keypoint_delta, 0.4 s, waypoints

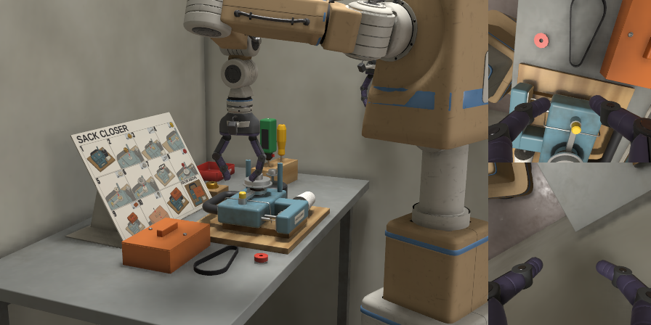R 422 262 1943, -2 100 5, -56 -5 83, 58, tips 0 -38 146, 0 37 147. L -12 346 1354, 0 100 0, -99 0 16, 42, tips 0 30 146, 0 -29 146. Base. Camera 512, 0 23 97, 100 0 0

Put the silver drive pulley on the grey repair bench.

R501500501502500496497500503t500500500i500501500 L540489658495499499505499503t500501500i500500500
